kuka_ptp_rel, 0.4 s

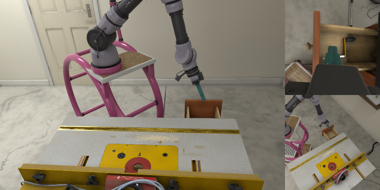R joints -33 43 -2 122 27 -13 -33, 717 175 896, 41 13 -90, 66 -73 20, 0. Camera 1371 -669 1587, -69 49 -53, 61 79 -8

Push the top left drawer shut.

PTP_REL {A1 -27.69, A2 4.35, A3 -20.45, A4 -1.41, A5 16.06, A6 8.01, A7 -0.97}
